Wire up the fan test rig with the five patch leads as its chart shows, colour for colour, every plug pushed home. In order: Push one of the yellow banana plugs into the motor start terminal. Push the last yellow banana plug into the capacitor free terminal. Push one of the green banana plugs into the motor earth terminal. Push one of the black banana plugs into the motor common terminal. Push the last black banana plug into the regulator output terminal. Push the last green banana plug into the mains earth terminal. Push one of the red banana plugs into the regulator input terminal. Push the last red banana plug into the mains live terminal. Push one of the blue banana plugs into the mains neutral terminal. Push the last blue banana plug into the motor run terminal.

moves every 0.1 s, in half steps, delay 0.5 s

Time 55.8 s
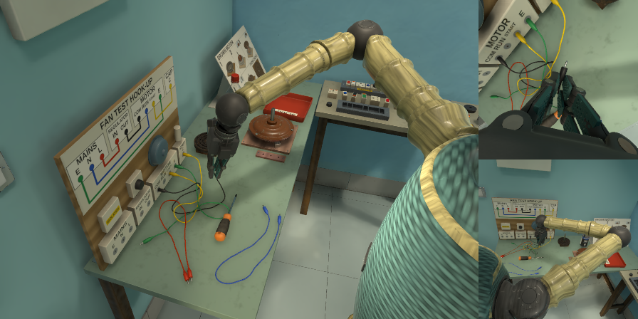C540 R483674447477597507594520529009e594596511

R452530456489450499500e447534481
R460524465491460502500e460532485
R464516480492474503500
R465514492494484502500
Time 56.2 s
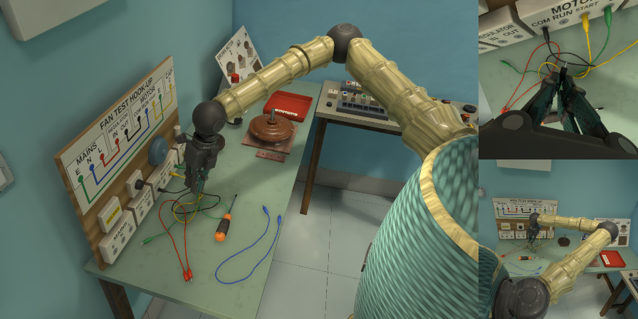C540 R470678434479598493567519571009e578599506

R467510500498492501500
R474508505
R485502504
R496500501
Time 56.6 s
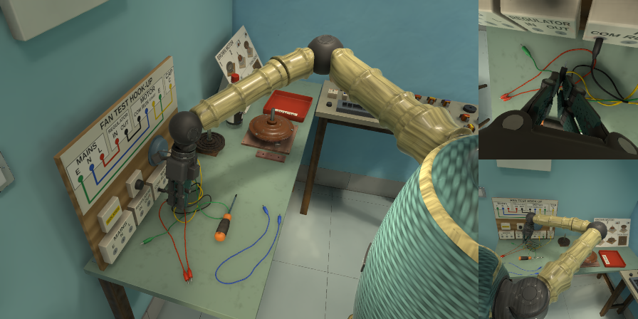C540 R459684424486597478536525590009e566606502

hold
hold
hold
R494500499
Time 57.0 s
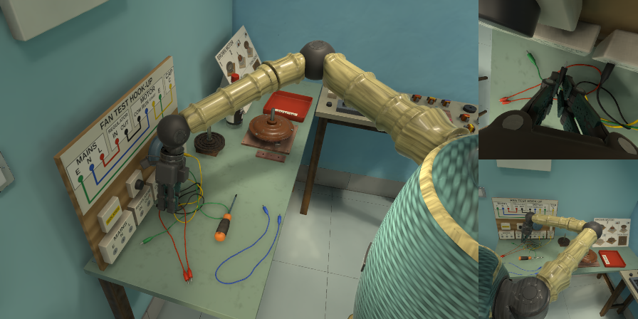C540 R452686423488596475529527592009e561608499

R488500501
R488500501
R490498503
R491498505e496506498
R491500502e501510502
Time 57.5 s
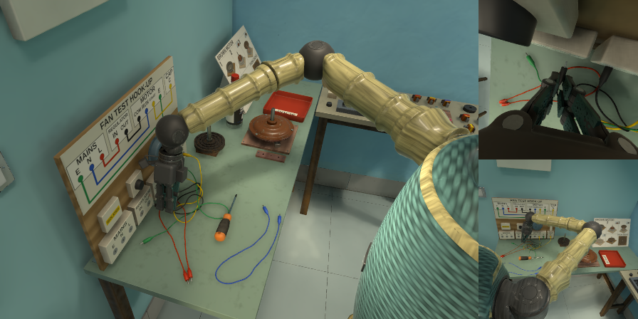C540 R452687424487596475529527592009e560608499

R494500499500500503500e500502500
hold
hold
hold
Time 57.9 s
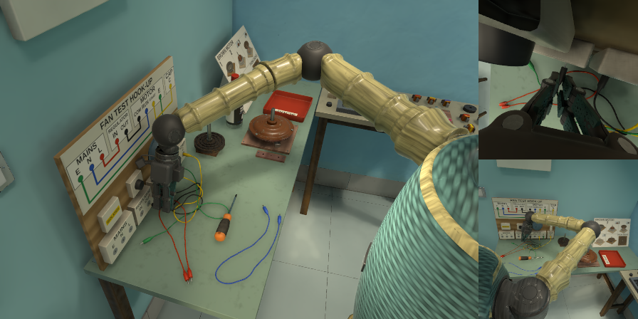C540 R449686424487596475529527592009e559608498

R491498502
R485498504501500502500
R481500505
R477500506501502504500
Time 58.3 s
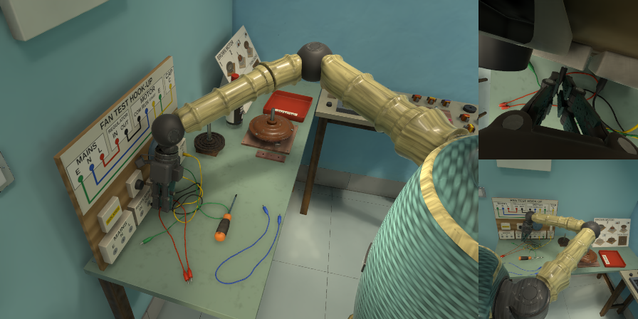C540 R449687424487596475529528592009e558609498

R475500507e496506498
R477498506502502506500e496506498
R475498507
hold
R475498507501502507500
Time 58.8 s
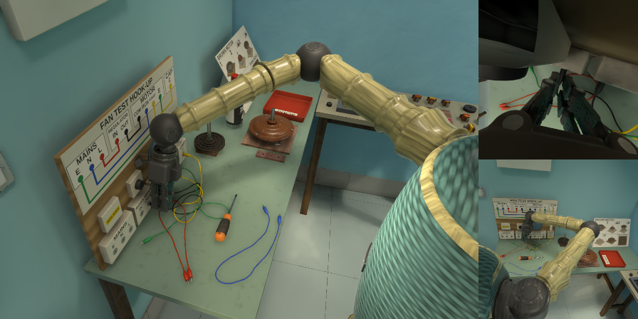C540 R448686425488596475529527592009e557609497

hold
hold
R482498504
R490498503501502504500
